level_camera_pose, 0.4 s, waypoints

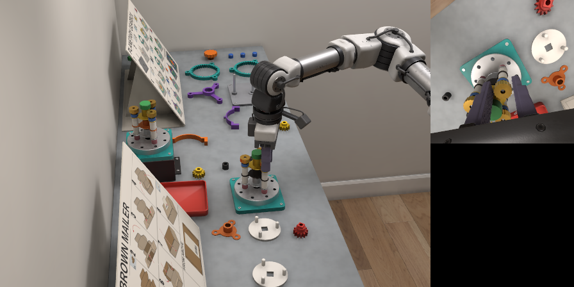R 104 816 1152, 0 100 0, -20 0 -98, 29. Base. Camera 1740, -1 55 83, 100 3 0
R526704538500600500480500402029 B500500500

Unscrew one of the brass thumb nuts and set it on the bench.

R525704537500600500409500458029
